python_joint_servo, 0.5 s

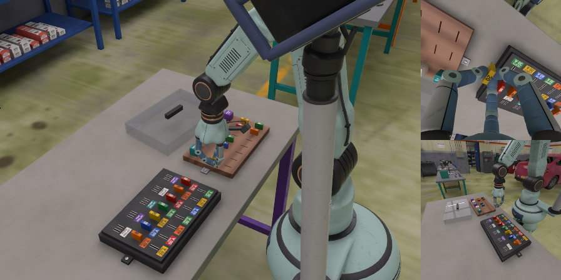R joints 5 1 137 0 36 -95, 292 -27 109, -1 -1 -100, 0 100 -1, 2, tips 0 -13 144, 5 5 144, -5 5 143. Torso joints 289. Base. Camera -170 766 904, 40 -68 -62, -86 -51 0
arm.servo_j([0.085, 0.012, 2.396, 0.003, 0.622, -1.658])
arm.gripper.move(0.002)
arm.move_thumb(0.000, -0.013, 0.144)
arm.move_index(0.005, 0.005, 0.144)
arm.move_middle(-0.005, 0.005, 0.143)
torso.move(0.289)
base.move(0.000, 0.000, 0.000)

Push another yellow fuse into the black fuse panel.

arm.servo_j([-0.305, 0.046, 2.354, -0.057, 0.634, -1.222])
arm.gripper.move(0.047)
arm.move_thumb(0.000, 0.022, 0.117)
arm.move_index(-0.032, -0.019, 0.098)
arm.move_middle(0.031, -0.018, 0.099)
